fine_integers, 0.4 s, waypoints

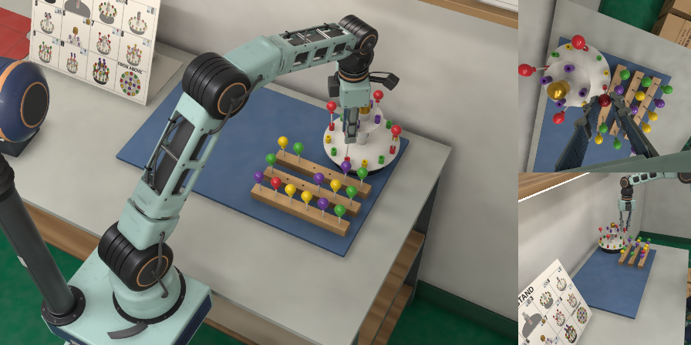R 573 -187 179, 0 0 -100, -82 -57 0, 24. Base. Camera -441 -613 1421, 51 35 -78, 50 -87 -6
57307,-18705,17947,-27791,14631,56,2358,0,0,0

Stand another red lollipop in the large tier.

57197,-18621,17627,-27857,14669,-231,1987,-3,0,0
